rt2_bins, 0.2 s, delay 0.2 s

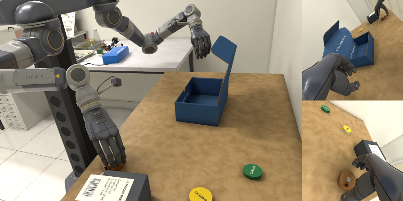R 377 -362 809, 0 0 -100, 82 -57 0, 84, tips 15 -2 125, 21 96 125, 4 96 125, -13 97 121, -27 97 106. L 497 259 896, 11 -24 -97, -42 87 -26, 23, tips 15 -28 124, 21 -66 126, 4 -66 126, -12 -66 121, -28 -68 109. Base. Camera 729 -799 1246, -38 80 -46, 92 37 -12

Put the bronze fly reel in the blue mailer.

0 128 128 120 128 128 128 33 128 128 128 128 128 128 128 128 128 128 128 128 128 128 128 128 128 128 128 128 128 194 128 128 128 128 128 128 128 128 128 128 128 128 128 128 128 128 128 128
